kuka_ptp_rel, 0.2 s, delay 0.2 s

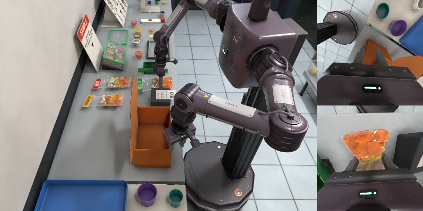R joints 82 76 -125 103 -41 1 122, 359 -346 29, 3 23 -97, 15 96 24, 68. L joints 107 70 -109 117 -80 6 62, 419 289 242, 3 -9 -100, 96 27 0, 36. Torso joints 819. Base. Camera 610 867 1078, -14 -69 -71, -98 18 2

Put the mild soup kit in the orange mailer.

R: PTP_REL {A1 -0.06, A2 -0.08, A3 -0.01, A4 -0.13, A5 0.07, A6 0.07, A7 -0.04}
R: GRIP(59.1)
